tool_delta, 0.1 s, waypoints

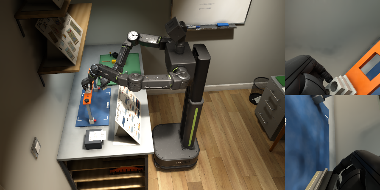R -338 1264 1435, -37 85 37, -72 0 -70, 29, tips 12 10 105, 13 64 105, 6 38 53, -9 36 47, -18 35 43. L -411 1127 1244, 1 100 -8, 100 -1 6, 14, tips 13 -21 104, 12 -57 105, 6 -37 53, -9 -36 47, -18 -35 42. Base. Camera 1386, -1 69 72, 100 2 0

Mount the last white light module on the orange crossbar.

R500500500500500500485t501515498i501486497m500500500r500500500l501499501 L501500505500501500486t500487497i502513497m500500500r500500500l501501501 B500501500
